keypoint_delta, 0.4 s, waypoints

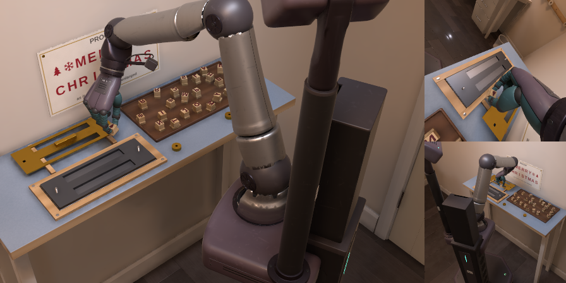R -239 934 1112, 4 100 8, -46 9 -88, 5, tips 15 32 124, 16 60 125, 7 45 63, -10 43 56, -22 42 51. Base. Camera 1013, 1 66 75, 100 -2 0

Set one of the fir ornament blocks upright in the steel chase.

R520504474464500501500500508t501514496i502486495m500500501r500499500l501500500 B500500500
